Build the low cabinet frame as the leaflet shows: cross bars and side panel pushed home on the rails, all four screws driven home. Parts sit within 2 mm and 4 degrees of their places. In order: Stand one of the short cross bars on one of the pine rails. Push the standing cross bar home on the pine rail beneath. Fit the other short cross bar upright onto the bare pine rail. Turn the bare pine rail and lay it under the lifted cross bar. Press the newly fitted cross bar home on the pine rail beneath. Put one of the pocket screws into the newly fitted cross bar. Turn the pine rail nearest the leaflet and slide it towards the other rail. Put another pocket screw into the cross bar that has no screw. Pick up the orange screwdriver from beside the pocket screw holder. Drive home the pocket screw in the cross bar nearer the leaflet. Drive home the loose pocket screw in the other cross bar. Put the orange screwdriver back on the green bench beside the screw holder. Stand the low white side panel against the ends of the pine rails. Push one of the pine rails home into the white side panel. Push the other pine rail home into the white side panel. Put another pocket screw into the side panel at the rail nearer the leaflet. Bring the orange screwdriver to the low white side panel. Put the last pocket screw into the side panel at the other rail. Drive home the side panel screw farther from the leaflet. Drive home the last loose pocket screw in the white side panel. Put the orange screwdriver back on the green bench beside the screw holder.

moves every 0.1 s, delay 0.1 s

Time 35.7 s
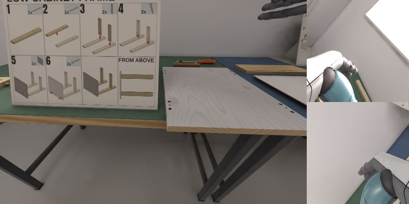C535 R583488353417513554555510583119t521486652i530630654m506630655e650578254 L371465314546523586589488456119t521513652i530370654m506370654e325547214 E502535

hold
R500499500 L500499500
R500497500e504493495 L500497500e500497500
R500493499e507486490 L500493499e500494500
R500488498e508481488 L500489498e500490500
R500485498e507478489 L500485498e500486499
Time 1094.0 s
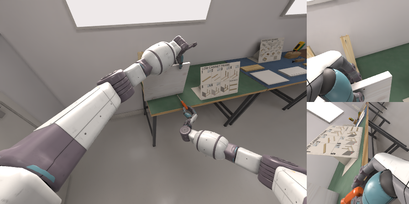C546 R569680406472502596593525527011t521541653i534575654m509569654e621624273 L552608455533594510529501404012t522454651i533422654m509422654e461570340 E502546

R498499503488500537500
R498498503492500525500
hold
hold
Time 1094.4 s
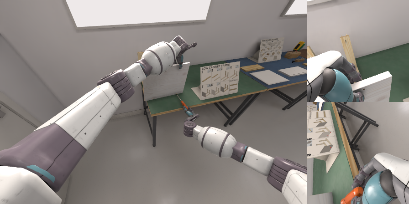C546 R569679406471503596574564520011t521541653i534575654m509569654e626621269 L551608455533594510529501404012t522454651i533422654m509422654e461570340 E502546

hold
R500501503504499487500
R500501502507499476500e489505507
R499503501507499475500
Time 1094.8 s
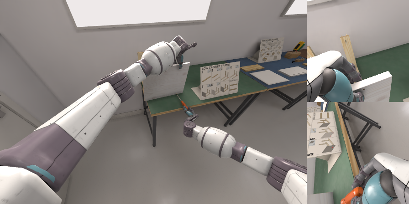C546 R569679407471503596581555523011t522541653i534575654m509569654e626621270 L551608455533594510529501404012t522454651i533422654m509422654e461570340 E502546

R500501502506499482500t505521494i497486495m499494497 L501507499
R500502501503499490500t501507498i499495498m500498499 L501505499
R501501500502500492500t499500500i501500500m500501500 L501503499
R502500496507499478500t499500500i501500500m500502500 L501501499
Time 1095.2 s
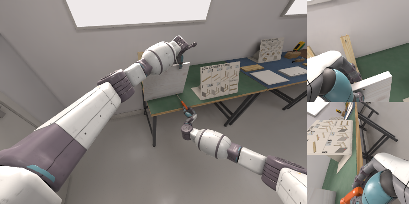C546 R569680406471503596590534526012t523540653i534577654m509569653e623623271 L551608455533594510529500404012t522454652i533422654m509422654e461570340 E502546

R503500491512498460500t499500500m500502500e490505506 L501500498
R504501486516498449500t499500499i499500499m500502500e489504509 L501500498
R505499485517498446500t500498499i499502499m500504500e489502510
R505500485518498446500t500494499i499506499m500510500e490501509 L501500499
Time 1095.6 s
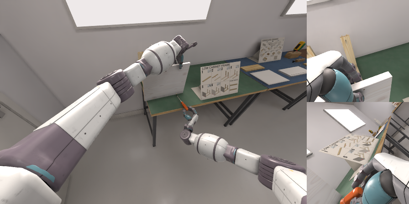C546 R570680402471504596593478529017t521538653i534578654m509571653e620624273 L552608454533594510529500404012t522454652i533422654m509422654e461570339 E502546

R505500486518498446500t500490500i499511500m500517501e492499510
R503501490517498446500t500489501i500512501m500516501e493497513 L501500498
R502501495517498446500e494494515 L501500497
R501500499517497446500i500503500e496490517 L502500496
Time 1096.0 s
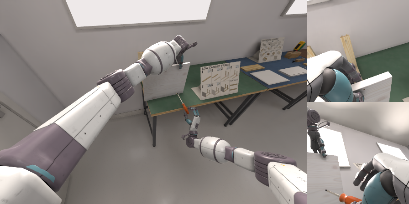C546 R571679398472503596551416518041t521527653i533590654m509588654e618624277 L551608454533594510529500404012t522454652i533422654m509422654e461570340 E502546

R501502498517497446500t500499500i500499500 L502500496
R501500499517498446500 L502500496
R501502498516498446500t500501500e516475514 L502500495
R502500499516498446500 L502500495
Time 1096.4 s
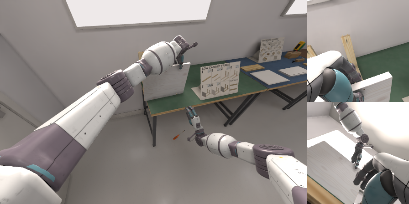C546 R571680398472502596479402496045t521525653i534590654m509590655e618619283 L552608453532594510529500404012t522454652i533422654m509422654e461570339 E502546

R502500499515497446500 L502500496
R501501499515497445500e533456507
R502501498515498445500
R502500498515498445500e534450501 L501500498t504476491m499515494
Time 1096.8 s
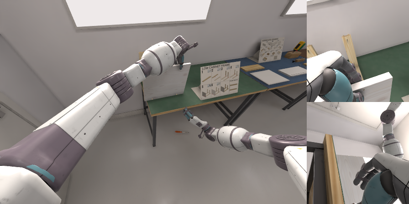C546 R571680397472501596419446477044t521526653i534590654m509590655e628605286 L552608452532594510529500404012t521454652i533422654m509422654e460571339 E502546

R502500498515498445500
R501499499514498445500
R501501497514498446500e526463491
R501499498513498448500 L501500500
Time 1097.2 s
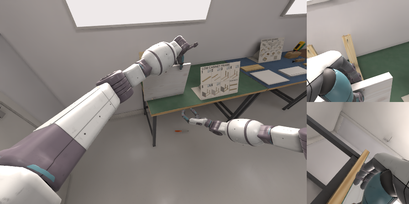C546 R572680397473500596406522473044t521526653i534590654m509590655e641588285 L552608452533594510529500404012t521454652i533422654m509422654e460571339 E502546

R501500498512498451500
R501499499510499461500
R501501498507500472500
R500501499505500480500
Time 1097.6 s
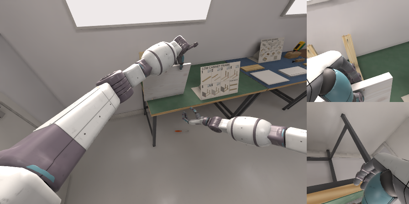C546 R572680397471500596438576481044t521526653i534590654m509590655e648583277 L552608452533594509529500404012t521454652i533422654m509422654e460571340 E502546

R500501499504500483500
R500500499504500483500
R500501498505501482500
R501501499507501477500
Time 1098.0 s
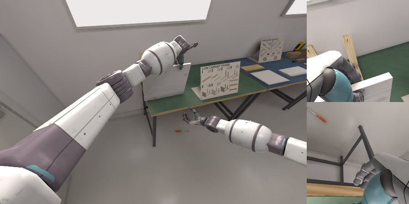C546 R571680396470502595459590486044t521526653i534590654m509590655e648593268 L552608452533594509529500404012t521455652i533422654m509422654e460571339 E502546

R501502499509501471500 Lt505476490i498514496
R501501500511500465500
R501502499514501458500
R500501499516501452500
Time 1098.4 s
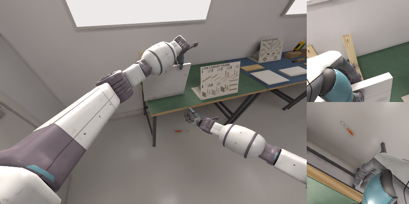C546 R572680396470502595501600498044t521526653i534590654m509590655e644607259 L552608452533594509529500404012t521455652i533422654m509422654e460571340 E502546

R500502499517501449500
R500500500517501447500
R498502503518501447500
R496502507518501447500
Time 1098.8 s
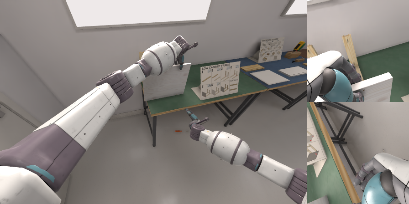C546 R573679396470502595567572519044t521526653i534590654m509590655e635619258 L552608452533594510529500404012t521455652i533423655m509422654e460571340 E502546

R494502510518500447500
R494502511517500447500
R494502511517500447500
R495501511517500448500
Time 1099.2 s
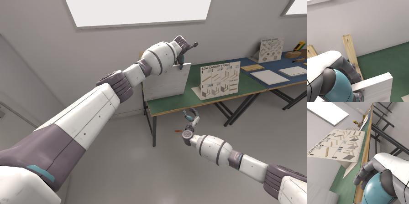C546 R571679400471502596596503529044t521526653i534590654m509590655e623627265 L552608452533594510529500404012t521455652i533423655m509422654e460571340 E502546

R496502508513500464500
R497502504506500484500
hold
R500501500500500500500
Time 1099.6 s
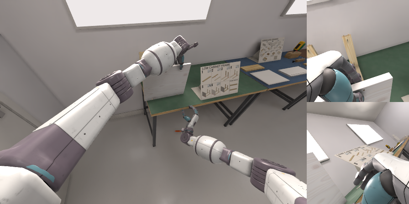C546 R570679403472500596588459526044t521526653i534590654m509590655e615629271 L552608452533594510529500404012t521455652i533423655m509422654e460571339 E502546

hold
Lt503485495i499508498m500509497
Lt501497499i500501499m500502499
Lt500501500i500499500m500499500
hold
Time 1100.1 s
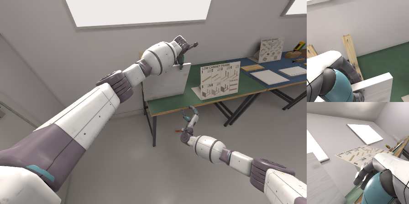C546 R570680403472500596588459526044t521526653i534590654m509590655e615629272 L552608452533594510529500404014t521456652i533422655m509421655e460571340 E502546

Lt500501500i500499500m500499500
Lt500501500
L500500500t500504500i500496500m500497500
Lt500511501i500492500m500493500
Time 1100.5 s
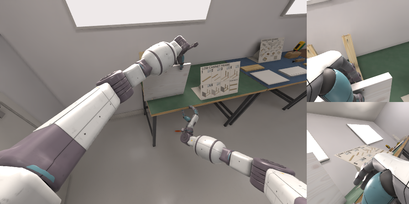C546 R570680403472500596588460526044t521526653i534590654m509590655e614629272 L552608452533594509529500404017t521457652i533420655m509419655e460571339 E502546

Li500493500m500492500
Lt500508501i500497500m500496500
Li500501500m500501500
Lt500502500
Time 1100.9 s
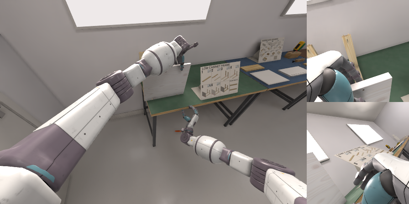C546 R570680403472500596588460526044t521526653i534590654m509590655e615629272 L552608452533594509529500404034t521468653i533414655m509413655e460571340 E502546

hold
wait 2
R504500488t500498500i500503500m500503500 L496491499t500503500i501497500m500497500
R508500475t500497500e516495487 L492480498t500506500i501494500m500494500
R512501460502498503500 L486468495502500501500
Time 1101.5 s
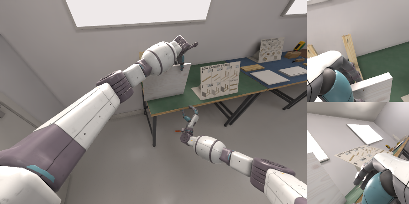C546 R570679402472500596588460526044t521526653i534590654m509591655e615629271 L552607452533594509529499404035t521469653i533414655m509414655e459571339 E502546

R512500455505496507500 L481464491503501502500
R509504464509493516500 L472469487506502504500e461495503
R504503480513490523500 L465475486508503506500e453498502
R500503493515489528500 L461481486509503507500e450501499
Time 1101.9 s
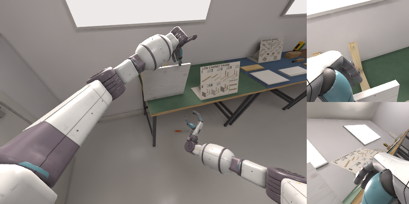C546 R575680386468492594590467528049t521523653i534593655m509593655e623628262 L544594449530594514528505404045t521474653i534409655m509409655e448568342 E502546

R498505494514491529500 L459486486509503507500e451503496
R497505495513492530500 L458488485508504507500e451503494
R497502495513493530500 L458487485508504507500e452500492
R497504494512494531500 L457491486507503507500e453501491
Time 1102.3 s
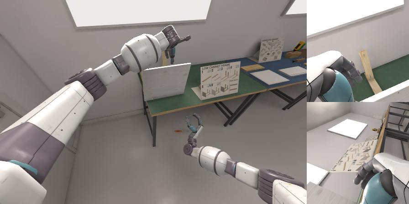C546 R574680383465460585593498538049t521523653i534593655m509593655e617633262 L528587443522594526523521405046t521475653i534409655m509409655e429569339 E502546

R494504494511496531500 L456494487506503506500e454501489
R494504495510497532500 L455494489506503506500e455500487
R494502496509497532500 L455494489505503505500e456499485
R493503495508497532500 L456496489505502505500e457499484
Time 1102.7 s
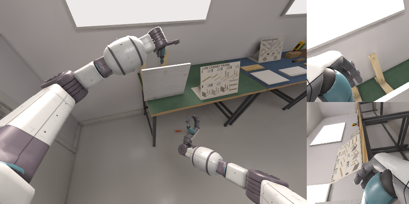C546 R573680380482435574583530547050t521523653i534593655m509593655e608638263 L510583439515593535516532407046t521475653i534409655m509409655e410569335 E502546

R493502495508497532500 L455497489504502505500e458499483
R493502495507498533500 L456497490504502505500e459498482
R493500495507498533500 L455497490504502505500e460498480
R492500495506498533500 L455499490503502504500e461498478
